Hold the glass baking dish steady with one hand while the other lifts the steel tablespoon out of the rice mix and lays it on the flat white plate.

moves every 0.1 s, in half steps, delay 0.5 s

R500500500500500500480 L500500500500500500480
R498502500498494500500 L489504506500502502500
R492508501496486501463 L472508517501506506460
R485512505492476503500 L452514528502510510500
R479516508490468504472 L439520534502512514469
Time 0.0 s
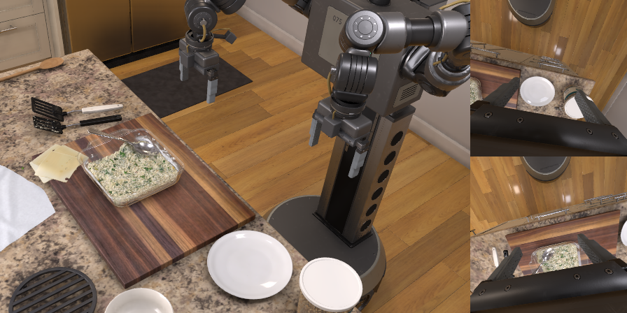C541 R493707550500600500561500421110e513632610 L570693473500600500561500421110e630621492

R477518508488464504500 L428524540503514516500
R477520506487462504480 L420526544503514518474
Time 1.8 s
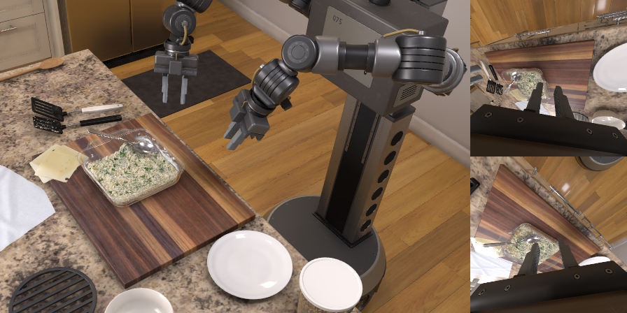C541 R477721553497594467600506507036e493640636 L510712505457589512520522405023e603640491

R477520508489464518500e477534534 L418526546495512521500e450538529
R477518508489466518500 L418524546495512521500e450540530
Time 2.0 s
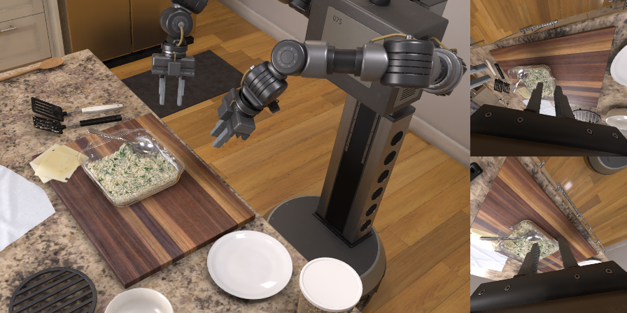C541 R474723554497593463598511519036e491642640 L502715510451586513514523404023e598644492

R477518506487466520500 L418524546494512523500e451544532
R479518506487466520500 L418524544496512523500
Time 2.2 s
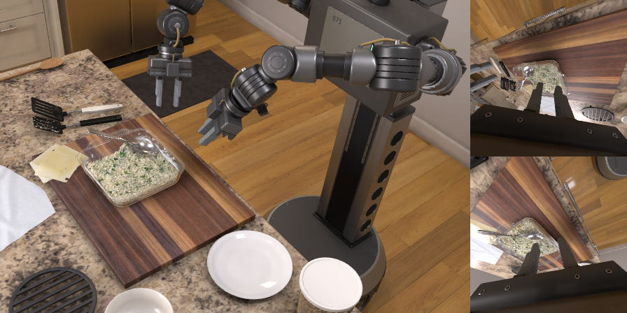C541 R472725554497591459594517530036e490644642 L494717514446583515508523403023e594648494

R479518506487466520500e483536531 L420524546495512521500
R479518506489468520500e483538531 L422522543495512521500
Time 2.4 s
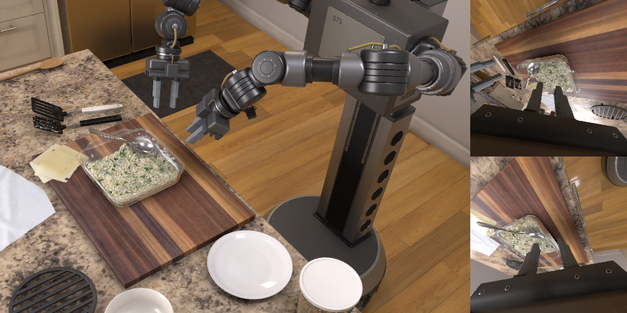C541 R471726555496589455590523538036e488646644 L488719517443580516504523403023e591650495

R479518506489468520500 L426522541493510519500
R481516505489470520500 L435520537495510517500
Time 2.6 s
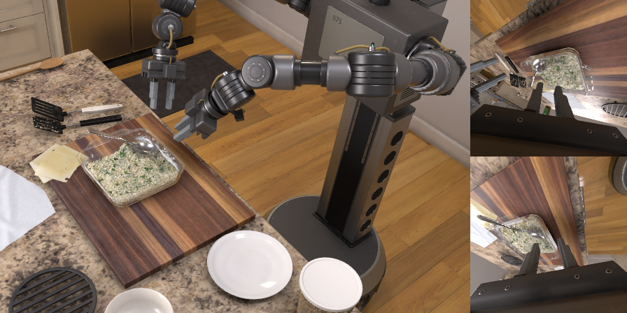C541 R468729556496587451581531549036e486650649 L478722523437575518497520402023e584656500

R485512505490474516500 L448516529496508515500
R488510504492480513500 L459512523498506512500
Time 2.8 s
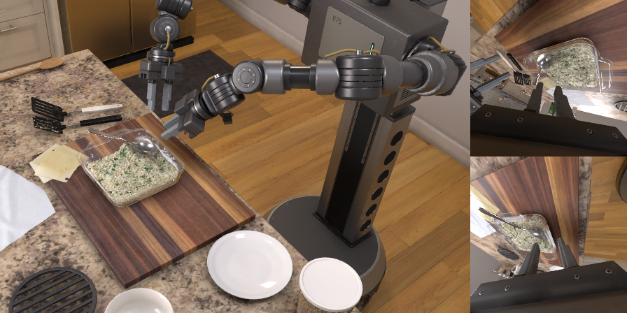C541 R466730556496585447573539557036e484652652 L471724527432571519492519402023e579661504

R492506503495488509500 L474508514497504509500
hold
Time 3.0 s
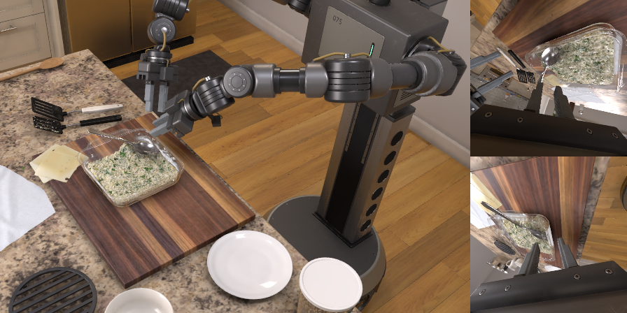C541 R464732557497582443563546562036e483656654 L463726531428567521487516402023e574665508

R500500500
hold
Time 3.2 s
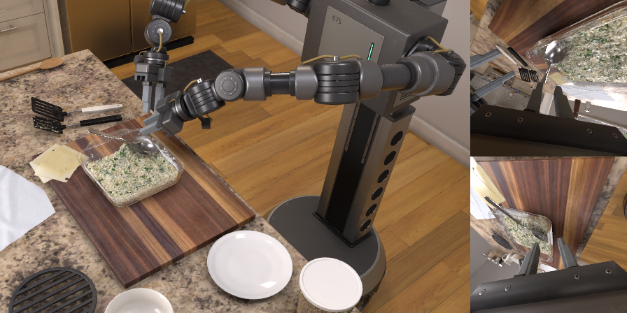C541 R462733557497581441557550565036e483657655 L459728534427564522484514402023e572668510

hold
hold
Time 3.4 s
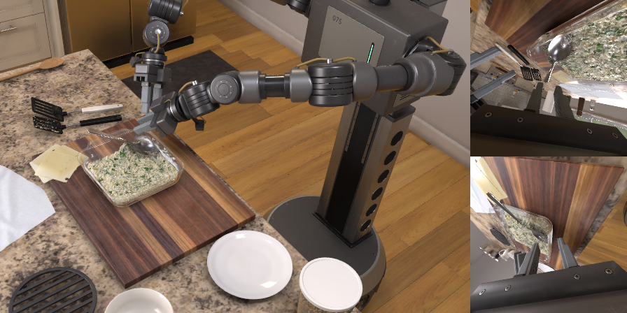C541 R461734558497579439550554568036e482659657 L454729536424561523481513403023e569673515

R500502498 L498500500
R501512492 L494508503
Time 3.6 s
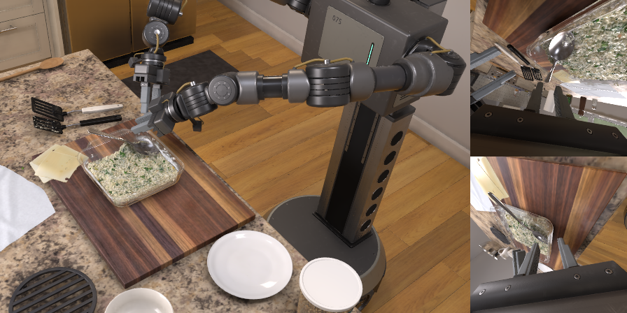C541 R461735558497579438549555568036e482659658 L454729536424561523481512403023e569673515

R501522482 L490518504
R501534471 L487528504
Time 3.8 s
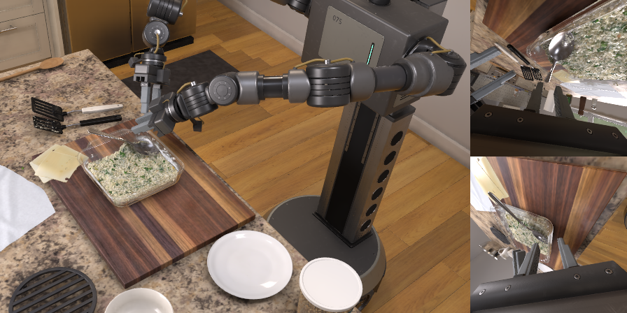C541 R461735558497579438549555568036e482659657 L454729536424561523481512403023e569673515

R501540467 L485532505
R499540468 L481534505
